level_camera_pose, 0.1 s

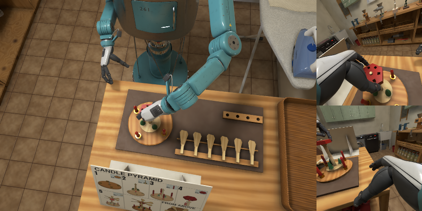R -221 948 500, 56 66 -50, -64 -4 -77, 96, tips 15 -12 123, 21 106 124, 4 106 125. L -66 833 264, -20 94 27, 82 1 58, 42, tips 15 -8 125, 15 -85 126, 6 -45 64. Base. Camera 1034, -3 94 33, 100 3 0
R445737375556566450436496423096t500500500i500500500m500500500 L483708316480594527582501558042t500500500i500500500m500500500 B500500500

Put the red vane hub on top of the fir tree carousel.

L483708316480594527582501558041
